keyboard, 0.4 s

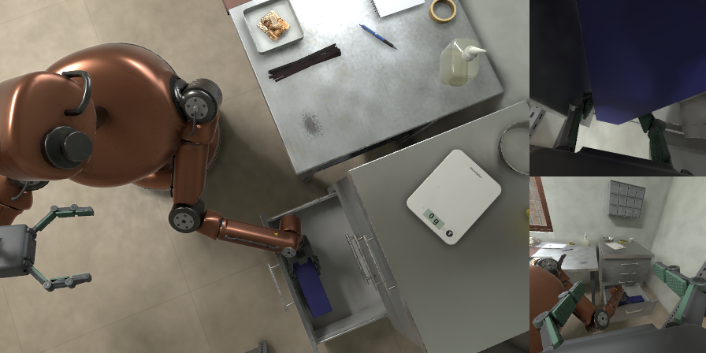R -369 863 -25, 97 21 10, 17 -36 -92, 138. L 162 1553 -165, 27 71 -65, 93 -1 38, 77. Camera 1901, 0 99 14, 100 0 0

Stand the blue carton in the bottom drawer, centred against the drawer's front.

L> f9 x6
